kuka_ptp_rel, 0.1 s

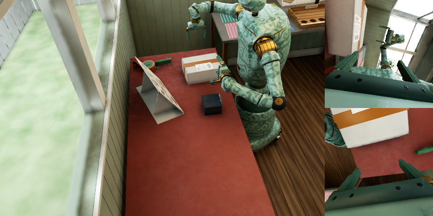R joints 80 58 -56 122 143 -134 18, 413 -251 215, -2 9 -100, 100 7 -1, 110. L joints -3 54 -5 134 146 -55 30, 329 129 222, 11 -99 0, 1 1 100, 110. Torso joints 293. Base. Camera 665 1627 1353, 3 -72 -70, -99 6 -11

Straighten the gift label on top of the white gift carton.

END
